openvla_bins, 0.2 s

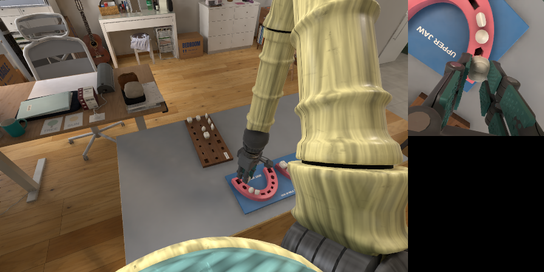R 174 165 809, 0 71 71, -72 49 -49, 23. Base. Head -30 45. Camera 810, 0 -71 -71

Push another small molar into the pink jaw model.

129 132 130 129 127 127 0 128 128 128 128 128
